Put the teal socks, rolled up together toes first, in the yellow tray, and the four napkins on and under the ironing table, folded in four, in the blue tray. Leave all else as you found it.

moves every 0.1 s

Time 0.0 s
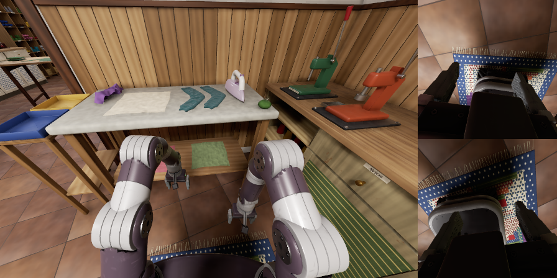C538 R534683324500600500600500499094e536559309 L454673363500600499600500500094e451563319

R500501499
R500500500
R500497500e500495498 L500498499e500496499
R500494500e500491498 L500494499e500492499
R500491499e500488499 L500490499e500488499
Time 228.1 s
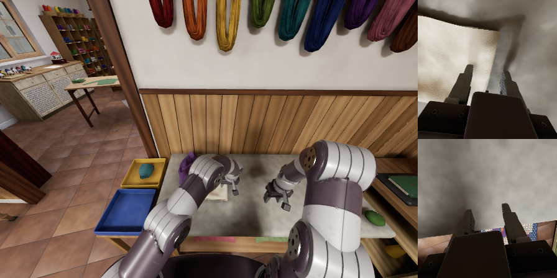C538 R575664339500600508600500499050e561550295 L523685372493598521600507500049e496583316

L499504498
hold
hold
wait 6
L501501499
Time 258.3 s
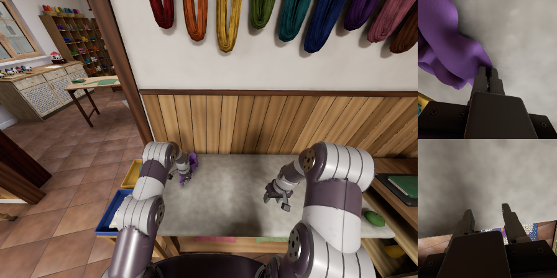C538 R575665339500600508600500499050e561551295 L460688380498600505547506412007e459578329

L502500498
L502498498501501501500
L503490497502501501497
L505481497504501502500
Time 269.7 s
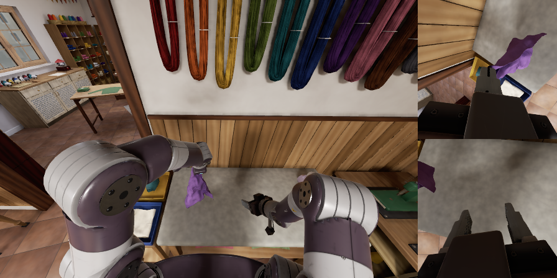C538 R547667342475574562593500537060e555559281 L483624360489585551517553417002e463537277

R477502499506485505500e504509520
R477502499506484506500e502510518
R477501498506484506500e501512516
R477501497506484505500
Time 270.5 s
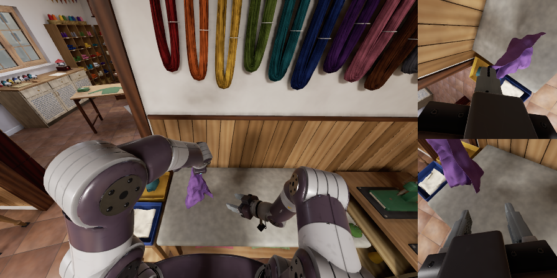C538 R525668341439558554567502574060e558568293 L483624360489585551517553417002e463537277

R479501497505486505500e488522491 Le500502507
R481501497504487504500e483525474 Le500502507
R484500496503490501500e485520481 Le500502507
R492500497501495500500e491508497 L502500497
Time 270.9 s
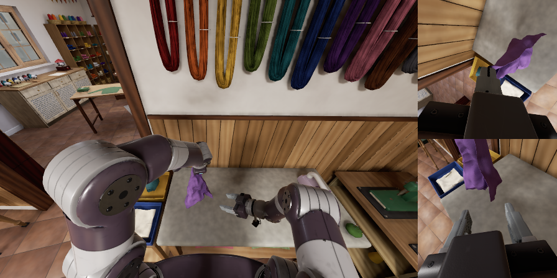C538 R516668341427552545552500585060e553575286 L483624359489585551517553417002e463536277

Re496503504
R502501500
hold
hold
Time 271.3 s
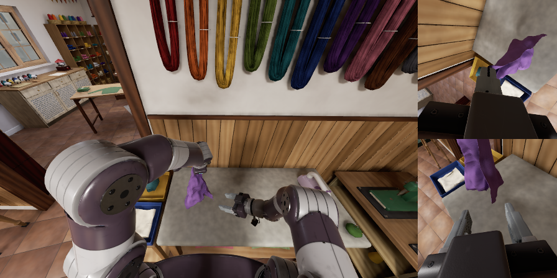C538 R515668341427552543551500586060e553576286 L483624360489585551517552417002e463536277

hold
hold
hold
hold
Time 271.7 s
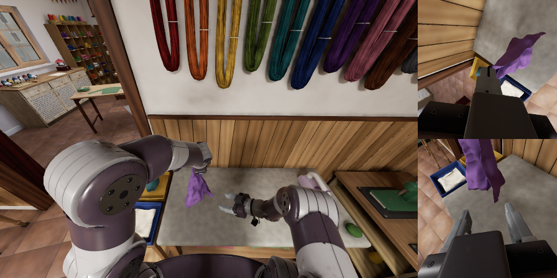C538 R515668341427552544551500586060e553576286 L483624360489585551517553417002e463536277

hold
hold
hold
hold
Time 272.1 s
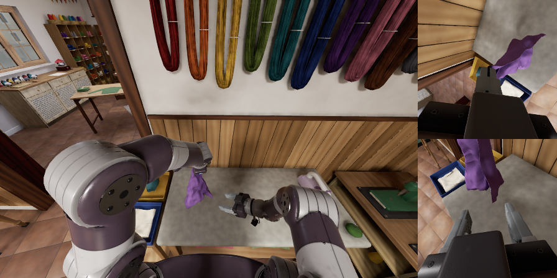C538 R515668341427552543551500586060e553576286 L483624360489585551517553417002e463536277

hold
R498505503501499500493
R494511507501499501487
R492513509
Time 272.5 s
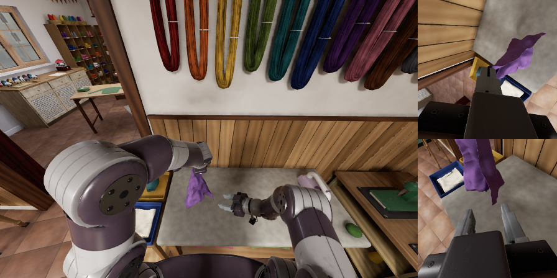C538 R513671343426551543550500587047e553578288 L483624360489585551517553417002e463536277

R491513509500500501493
R491513509
R491512508501500501500e493513520
R491510506e492509521
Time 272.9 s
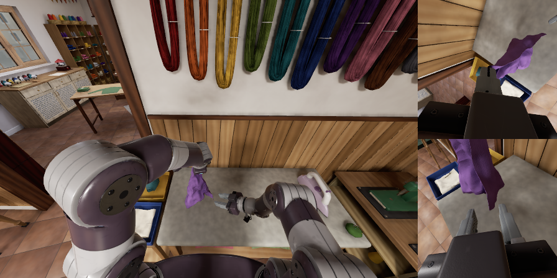C538 R509676348425550543550500587040e551584294 L483624360489585551517553417002e463537277

R492509506e491508519
R492508505e490508516
R491508505e490508514
R491508505e489508513
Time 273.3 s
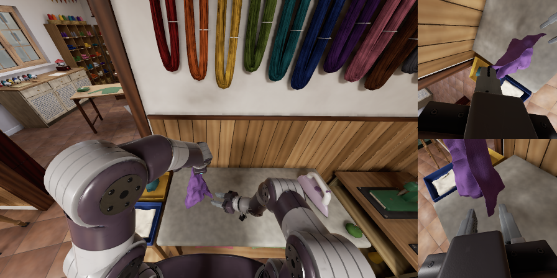C538 R504680351425550543550500587040e549586300 L483624359489585551517553417002e463536277

R491508504e489508511
R492507505e489510508 Le500502506
R492507504
R496504502
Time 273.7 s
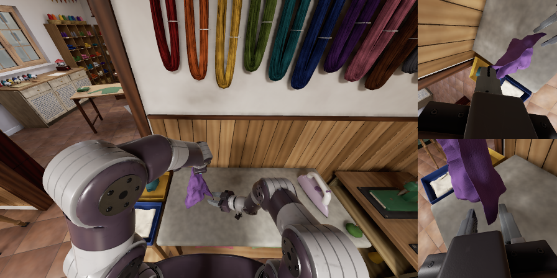C538 R500683353425550543550500587040e546589302 L483624359489585551517553417002e463536277

hold
R502500499
hold
R501500499500500500492
R500502501
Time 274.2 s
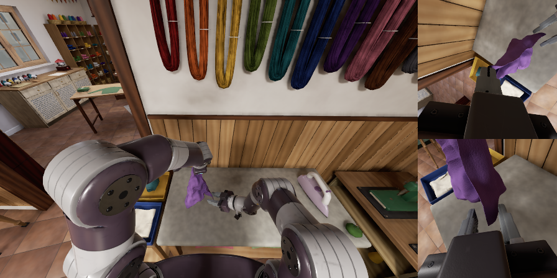C538 R500683354425550543550500587032e545590302 L483624359489585551517553417002e463536277

R499504504
hold
hold
hold
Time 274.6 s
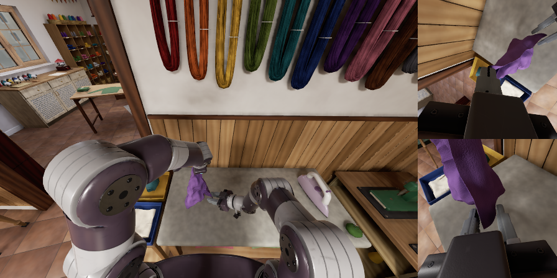C538 R499684355425550543550500587032e545591303 L483624359489585551517553417002e463536277

R501500498500500500492
hold
R501500499500500500492
R502500499500500500492
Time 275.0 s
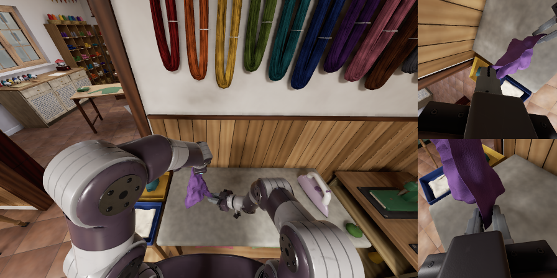C538 R499684355425550543550500587020e545591303 L483624359489585551517553417002e463536277

hold
hold
R501500498500500500493
hold
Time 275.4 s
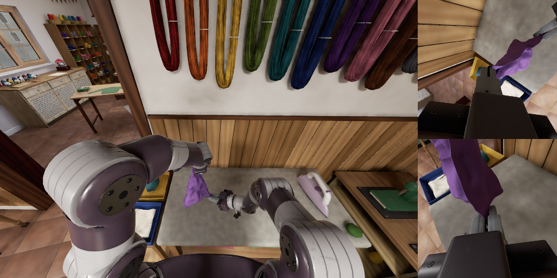C538 R499684355425550543550500587009e545591303 L483624359489585551517553417002e463536277

R501500499500500500497
hold
hold
hold
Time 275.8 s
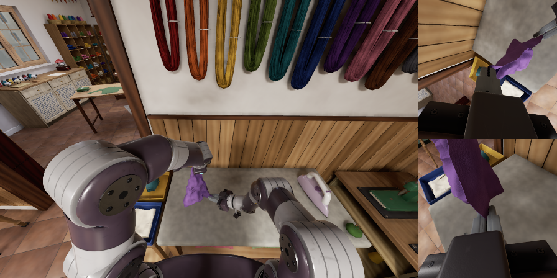C538 R499684355425550543550500587006e545591303 L483624359489585551517553417002e463536277

R502500498500500500497
hold
hold
hold
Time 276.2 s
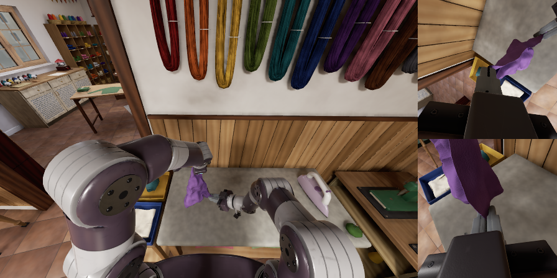C538 R499684355425550543550500587006e545591303 L483624359489585551517553417002e463536277

hold
hold
hold
hold
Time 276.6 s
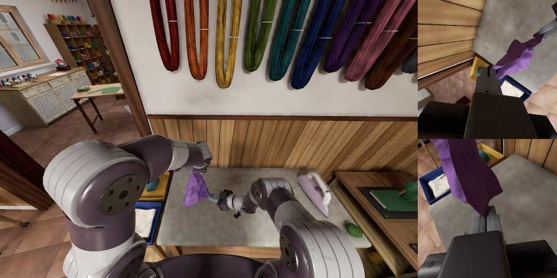C538 R499684355425550543550500587006e545591303 L483624359489585551517553417002e463536277

hold
hold
hold
hold
hold
